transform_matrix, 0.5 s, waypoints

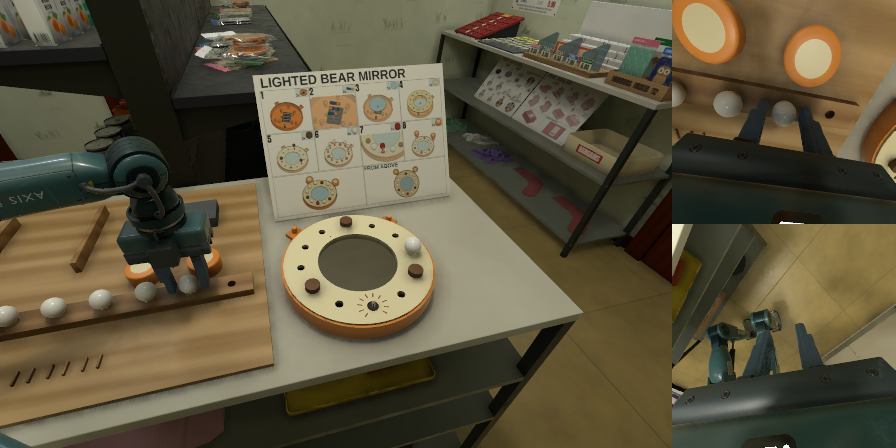R 316 -316 157, 0 0 -100, -6 -100 0, 30. L 375 357 43, -1 -1 -100, 49 -87 0, 40. Base. Head 17 39. Camera 111 25 448, 74 23 -63, 30 -96 0
right matrix: 0.998 -0.065 -0.004 0.316 -0.065 -0.998 -0.003 -0.316 -0.004 0.003 -1.000 0.157; gripper: 0.030
left matrix: 0.872 0.490 -0.005 0.375 0.490 -0.872 -0.008 0.357 -0.008 0.005 -1.000 0.043; gripper: 0.040
base: 0.000 0.000 0.000
head: 0.301 0.682

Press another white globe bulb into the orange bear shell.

left matrix: 0.871 0.491 -0.004 0.375 0.491 -0.871 -0.008 0.357 -0.007 0.005 -1.000 0.043; gripper: 0.000
head: 0.299 0.682
